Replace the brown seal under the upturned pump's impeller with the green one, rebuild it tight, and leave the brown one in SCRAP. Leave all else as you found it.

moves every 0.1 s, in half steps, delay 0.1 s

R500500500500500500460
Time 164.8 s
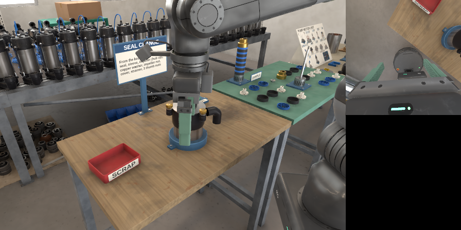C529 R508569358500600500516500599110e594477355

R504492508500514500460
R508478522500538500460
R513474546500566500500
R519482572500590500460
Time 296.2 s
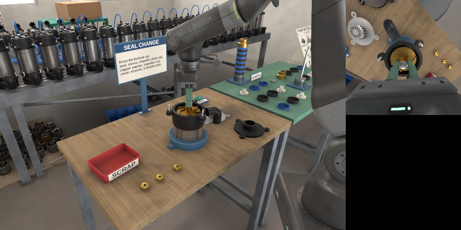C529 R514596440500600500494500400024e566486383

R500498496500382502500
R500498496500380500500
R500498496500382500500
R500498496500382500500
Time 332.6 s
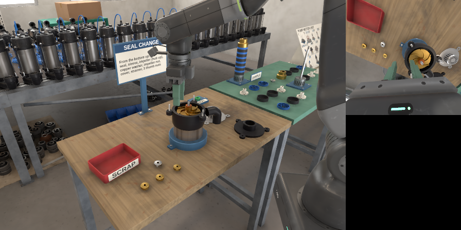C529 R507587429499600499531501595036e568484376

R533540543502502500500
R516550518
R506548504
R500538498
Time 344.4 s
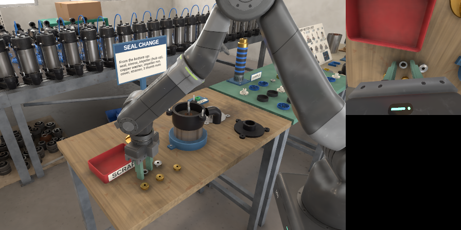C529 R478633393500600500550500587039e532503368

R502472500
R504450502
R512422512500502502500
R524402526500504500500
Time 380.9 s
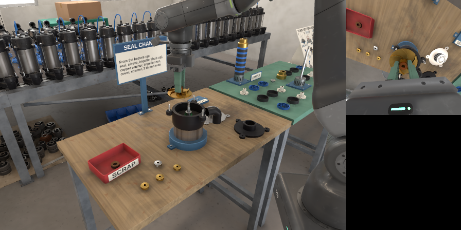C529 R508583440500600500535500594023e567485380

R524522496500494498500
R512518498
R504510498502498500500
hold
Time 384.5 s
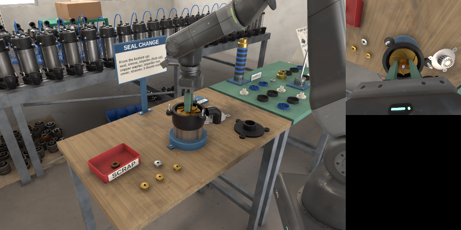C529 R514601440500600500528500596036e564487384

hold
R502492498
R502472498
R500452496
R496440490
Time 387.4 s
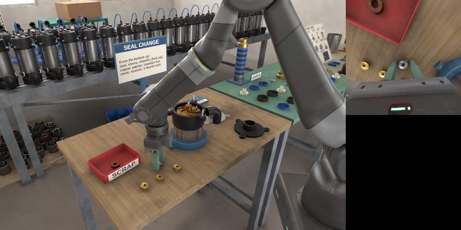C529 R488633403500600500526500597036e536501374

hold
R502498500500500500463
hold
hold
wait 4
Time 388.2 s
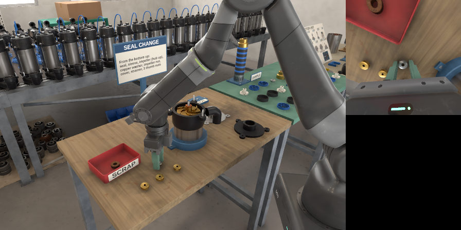C529 R488633403500600500526500597023e536501374

hold
R500488498
R500470498500496500500
R504442502500474502500
R508416508500436502500
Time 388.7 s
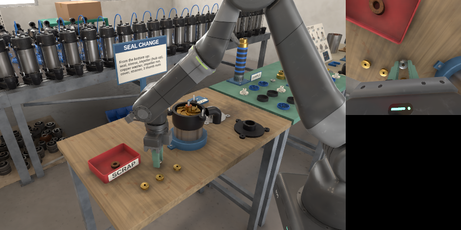C529 R488630403500600500524500597023e538499373

R516400518502406500500
R523396532502394500500
R535402545500390500500
R543410555500388498500
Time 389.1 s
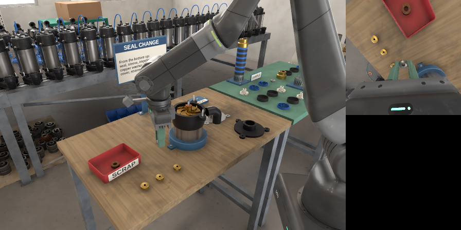C529 R491610407499600500465500594023e551491372

R547418565500388498500
R553428571500388500500
R559440577502388500500
R563454581502388500500
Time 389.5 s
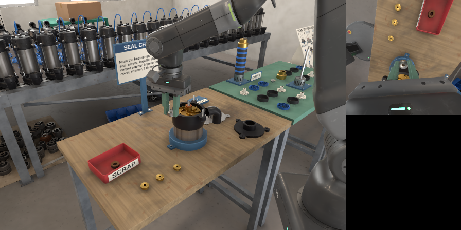C529 R500593421500600499407500538023e564485374

R559474577502396500500
R549498565500412500500
R533516543500436500500
R516524520502462500500
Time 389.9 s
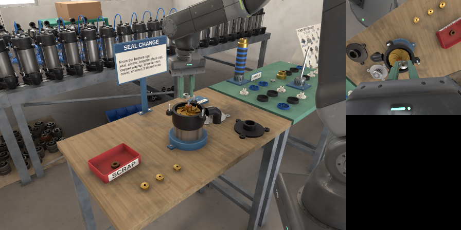C529 R512587437500600500406499465023e569484379

R506518506502480500500
R502508498
R502502498
hold
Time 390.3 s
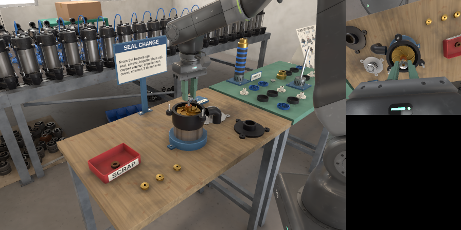C529 R514591440500600500415500447023e568485381

hold
R500500498
R500506500
R500510500
R500510500
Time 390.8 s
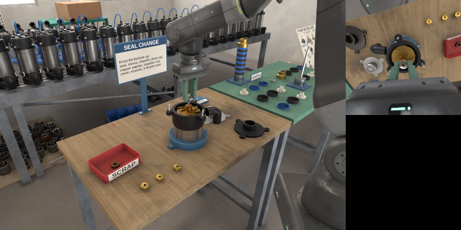C529 R514592440500600500415500448023e568485381

R502508498
R502510498
R502510498
R500508498
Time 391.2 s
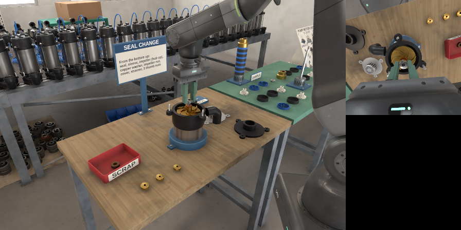C529 R514594440500600500415500448023e567486382

hold
hold
R502502498500546500500
R504502498500594500500
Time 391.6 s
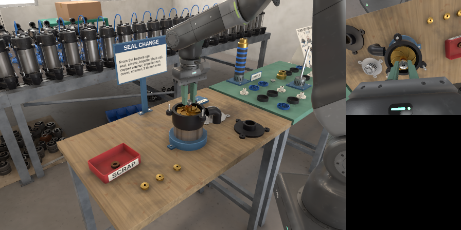C529 R514595440500600500415500448023e566486382

R504502498500614500500
R504502498500616500500
R504502498500616500500
R504502496500616500500
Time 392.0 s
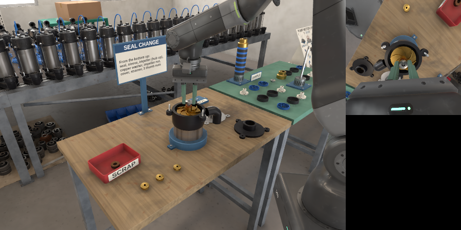C529 R514595440500600500402500520023e566486382

R504502496500616500500
R502502496500616500500
R502500496500614500500
R502500496500614500500
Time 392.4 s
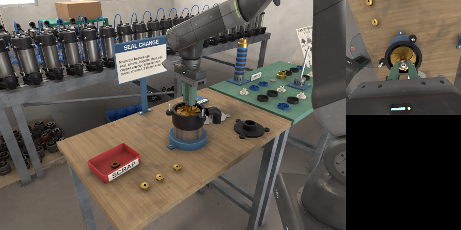C529 R514595440500600500450500587023e566486382

R502500496500616500500
R502500496500616500500
R500500496500614502500
R500500496500614502500
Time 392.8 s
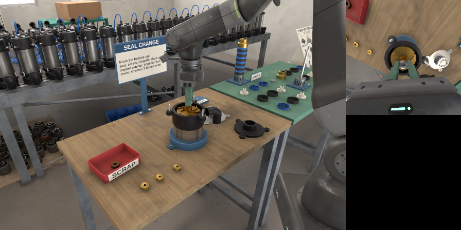C529 R515595440500600500532500595023e566486382

R500500496500614500500
R500500496500614500500
R500500496500614502500
R498500498500614502500
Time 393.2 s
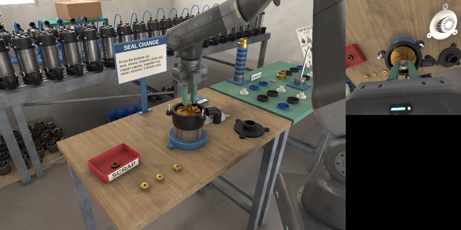C529 R514595440500600500592500539023e566486382

R498500498500616500500
R498500498500616502500
R500500498500614502500
R500500500500614500500
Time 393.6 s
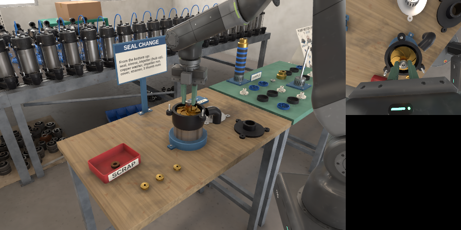C529 R514595440500600500590500457023e566486382

R500500500500614500500
R500500500500614502500
R500500500500614502500
R500500500500606500500
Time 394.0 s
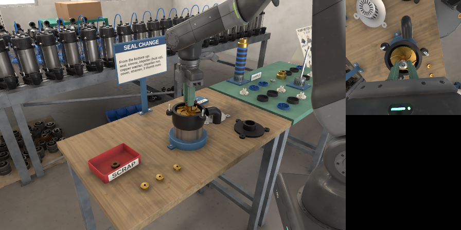C529 R514595440500600500528500404023e566486382

R500500500500568500500
hold
hold
hold
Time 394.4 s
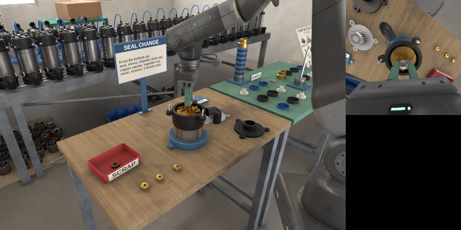C529 R514595440500600500477500403023e566486382

R500500498500500500511
hold
hold
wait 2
R502498500
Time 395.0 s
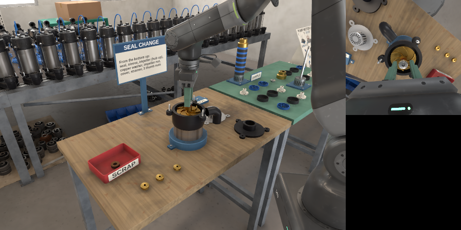C529 R514596440500600500477500403034e566486383

R502498500500476500500
R502498498500430500500
R502498498500398502500
R502498498500386502500
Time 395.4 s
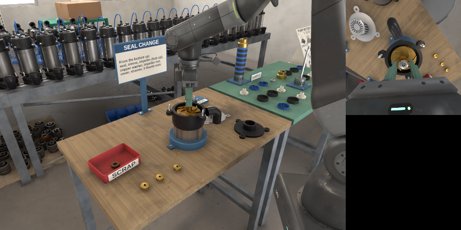C529 R514595440500600500510500401034e566486383

R502498498502386500500
R502498498502386500500
R502500498500386500500
R502500498500386500500
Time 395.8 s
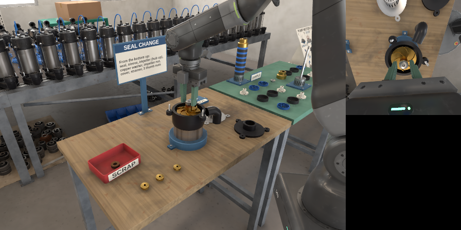C529 R514595440500600500581500441034e566486382

R500498498500386500500
R500498498500386500500
R502498498500386500500
R502498498500386500500
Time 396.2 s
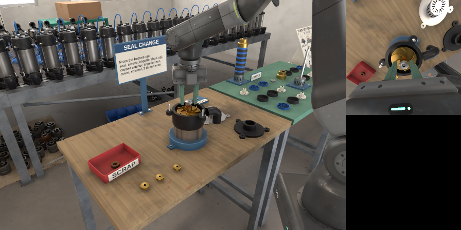C529 R514595440500600500598500522034e566486382

R502498498500386500500
R502500498500386500500
R502500498500386500500
R502498498502386500500
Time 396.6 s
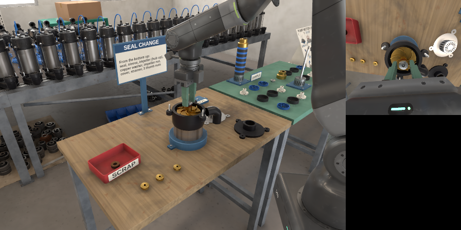C529 R514596440500600500549500587034e566486382

R500498498502384500500
R500498498500384500500
R502498498500386500500
R502498498500386500500
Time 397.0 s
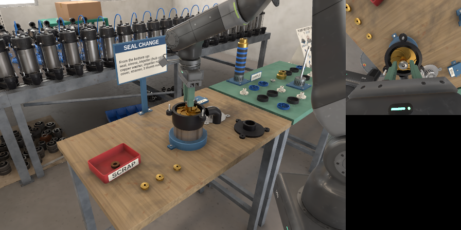C529 R514595440500600500466500594034e566486382

R502498498500386500500
R502500498500386500500
R502500498500386500500
R502498498500386500500
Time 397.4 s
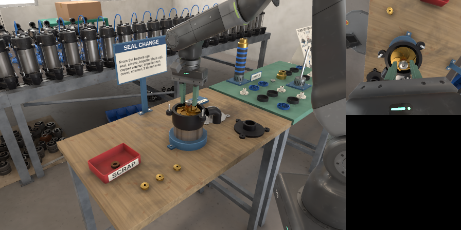C529 R514596440500600500407500537034e566486382

R500498498500386500500
R500498498500386502500
R502500498500412502500
R502498498502456500500
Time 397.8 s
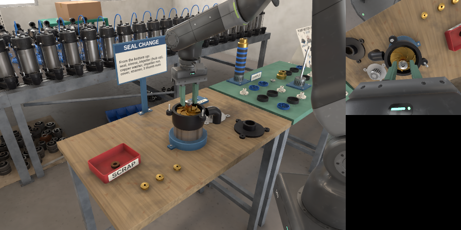C529 R514595440500600500410500457034e566486382

R502498498
hold
hold
R500498500500500500466
hold
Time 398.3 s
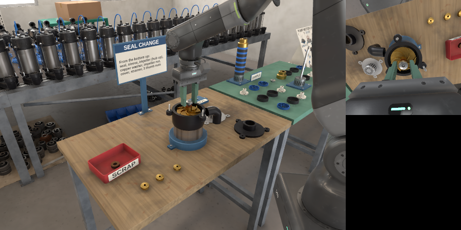C529 R514596440500600500415500448034e566486382

hold
hold
hold
hold
R502500498500526502500
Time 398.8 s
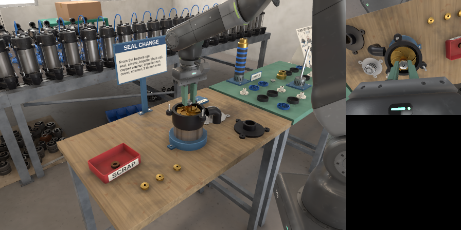C529 R514595440500600500415500447023e566486382

R502500498500570502500
R502500498500602500500
R502500498500612500500
R502500498500614500500
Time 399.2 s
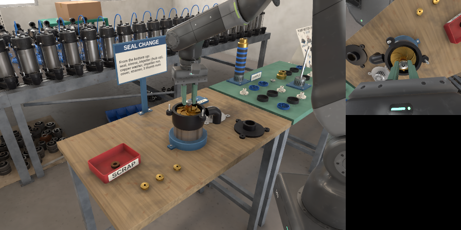C529 R514595440500600500401500489023e566486382

R502500498500616500500
R500500498500616502500
R500500498500614502500
R500500498500614500500
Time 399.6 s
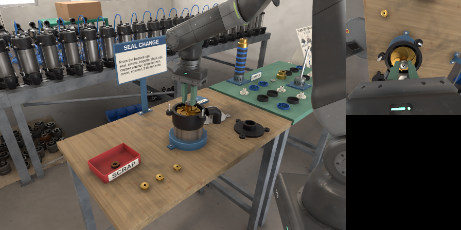C529 R514595440500600500426500567023e566486382

R500500498500614500500
R500500498500614502500
R500500498500614502500
R500500498500614500500
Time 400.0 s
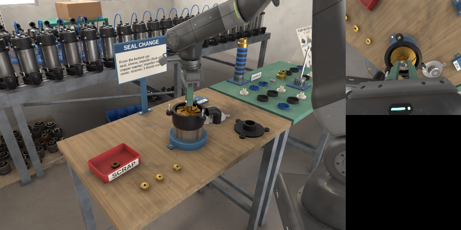C529 R514596440500600500501500600023e566486382

R500500498500614500500
R500500498500614500500
R502500498500614500500
R502500498500614500500
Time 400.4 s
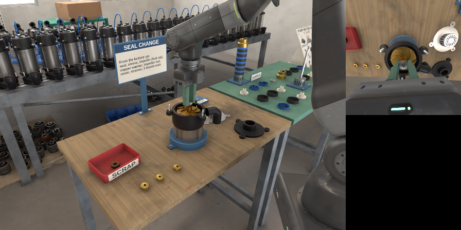C529 R514596440500600500575500566023e566486382

R502500498500616500500
R502500498500616500500
R502500498500614500500
R502500498500614500500
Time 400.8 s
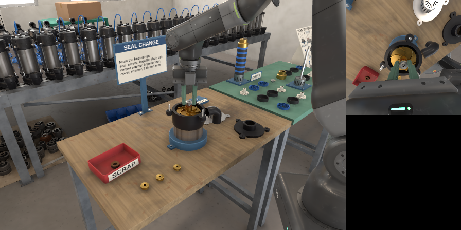C529 R514596440500600500599500487023e566486382

R502500498500614500500
R502500498500614500500
R502500498500614500500
R502500498500614500500
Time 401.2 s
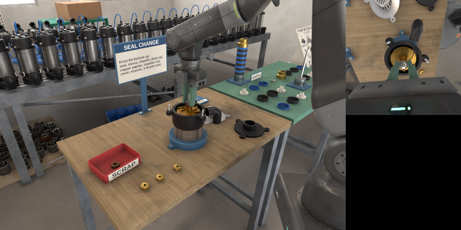C529 R514596440500600500556500417023e566486382

R502500498500614500500
R502500498500590500500
R502500498500544500500
R502500498500512500500
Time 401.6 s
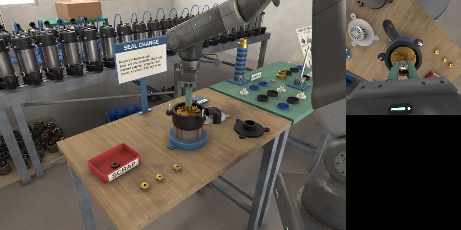C529 R514596440500600500482500402023e566486382

hold
hold
R502500498500500500511
hold
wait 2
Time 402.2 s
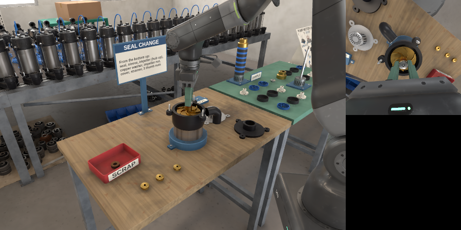C529 R514596440500600500477500403023e566486382

hold
hold
R500498498500474500500
R500498498500430500500
